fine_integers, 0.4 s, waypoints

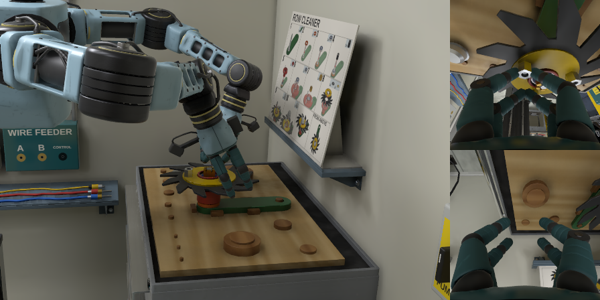R 450 -199 178, 42 0 -91, 0 100 0, 42, tips 19 -29 131, 19 29 131, -19 28 131, -19 -29 131. L 449 76 131, -36 -10 -93, 25 -97 0, 13, tips 19 14 130, 19 -15 130, -19 -5 128, -19 6 128. Base. Camera 217 -1198 563, 19 93 -30, 98 -19 4
44959,-19872,17770,6,27055,-34,4183,1902,-2914,13083,1857,2889,13080,-1857,2848,13080,-1857,-2856,13093,44882,7648,13123,30096,3810,-5871,1297,1858,1419,13025,1857,-1499,13014,-1857,-481,12780,-1857,582,12784,0,0,0

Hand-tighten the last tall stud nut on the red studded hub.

44954,-19857,17777,4,27051,-40,4127,1905,-2839,13068,1857,2875,13037,-1857,2881,13085,-1857,-2889,13098,45006,8651,13175,31031,-6387,-6089,0,1856,-368,12202,1857,1027,11746,-1857,1471,11622,-1857,-1302,11723,-2,-1,0
